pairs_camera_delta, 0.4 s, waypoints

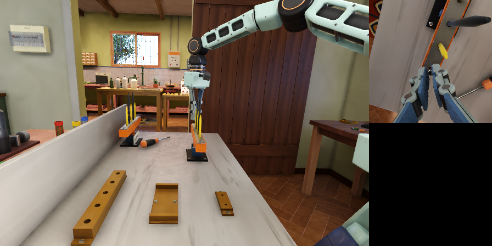R 47 -32 854, -3 97 22, -78 12 -61, 8. Base. Camera 293, 3 -97 -22

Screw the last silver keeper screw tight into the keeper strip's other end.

position x=-1 y=+9 z=+2 rotation rx=+0.0 ry=+0.0 rz=+0.0 grip=-8 | base forward=+0 left=+0 turn_left=+0.0
